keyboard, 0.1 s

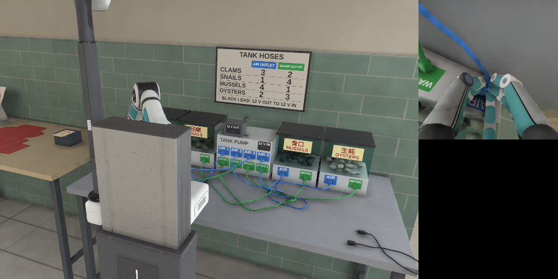R -334 708 1732, 17 89 42, -70 -19 69, 4, tips 0 -12 145, 10 -6 145, 6 3 142, -2 11 144, -13 -12 142. Base. Camera 751, 1 34 94, 100 -2 0

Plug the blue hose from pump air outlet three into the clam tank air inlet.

> a1 s2 x4 thumb 0 -1 1 index 1 0 1 middle 1 1 1 ring 0 1 1 little 0 -2 0
